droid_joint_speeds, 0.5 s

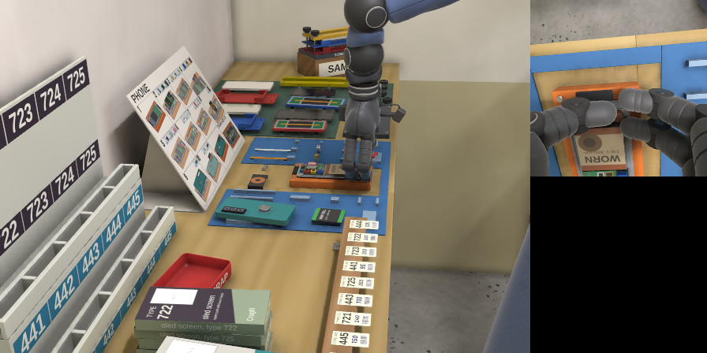R joints 117 49 -124 113 -73 9 35, 701 -341 25, 2 -3 -100, -44 90 -4, 2, tips 0 -14 159, 15 9 159, -15 13 160. Torso joints 550. Camera -144 774 657, 65 -64 -41, -71 -70 -4

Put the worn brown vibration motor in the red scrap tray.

[0.02, 0.00, 0.01, 0.00, -0.02, 0.02, 0.00, 1.00, 0.000, 0.000, 0.000, 0.000, 0.000, 0.000, 0.000, 0.000, 0.000, 0.000]
